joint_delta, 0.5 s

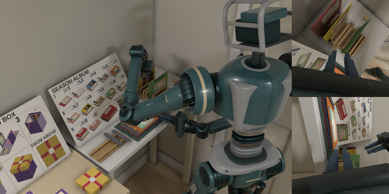R joints 24 -2 -95 78 -73 -47 6, 332 237 35, 72 69 -3, -6 11 99, 13. L joints 33 41 -14 105 -123 98 -4, 511 288 174, 36 -24 -90, -51 -86 3, 22. Torso joints 473. Base. Camera -867 652 1155, 76 -20 -62, -26 -96 0

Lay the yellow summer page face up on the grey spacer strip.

L680419392233533471231500 B500500500
